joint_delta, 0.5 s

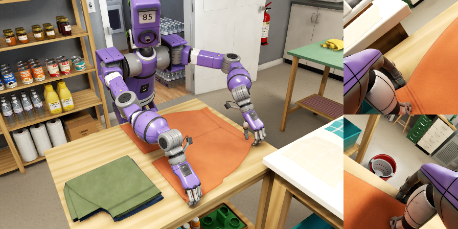R joints 112 14 -71 26 62 -52 15, 779 -197 816, -1 0 -100, 100 0 -1, 34, tips 14 22 125, 21 70 125, 4 71 126, -12 71 122. L joints 114 46 -89 84 57 -56 48, 664 225 816, 0 0 -100, -100 0 0, 34, tips 15 -22 124, 21 -70 125, 4 -71 125, -12 -72 122. Torso joints 321. Base. Camera 1363 -601 1590, -74 43 -51, 53 85 -5

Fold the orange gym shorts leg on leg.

R486543490590478485555481t501509500i500490500m500488500r500490500 L495512500524489497515487t501495501i500507500m500509500r500510500 B500500500
